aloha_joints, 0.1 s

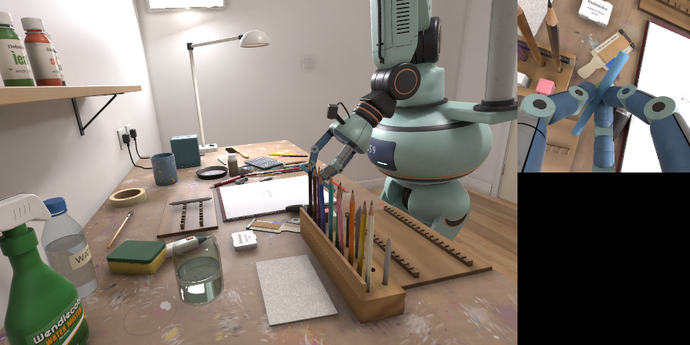R joints -45 37 142 47 -48 96, 362 209 119, 68 -2 -73, -12 -99 -9, 5, tips 0 -16 149, 7 3 146, -7 4 146. Torso joints 305. Base. Camera 592 783 328, -16 -94 -30, -98 19 -7
[-0.783, 0.647, 2.471, 0.820, -0.831, 1.684, 0.04, 0.000, -0.016, 0.149, 0.007, 0.003, 0.146, -0.007, 0.004, 0.146, 0.305, 0.000, 0.000, 0.000]

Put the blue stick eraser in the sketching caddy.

[-1.040, 0.846, 2.399, 1.049, -1.187, 1.710, 0.00, 0.000, -0.007, 0.145, 0.001, -0.004, 0.141, 0.000, -0.003, 0.141, 0.305, 0.000, 0.000, 0.000]
